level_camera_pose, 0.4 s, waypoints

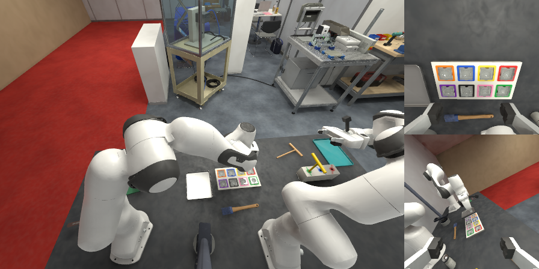R 655 618 526, -100 0 6, 5 43 90, 80. L 200 771 465, 0 100 0, 100 0 10, 80. Camera 1730, 0 76 65, 100 0 0
R664654381400500506505543590080 L550693366500600500600500510080

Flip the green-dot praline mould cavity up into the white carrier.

done
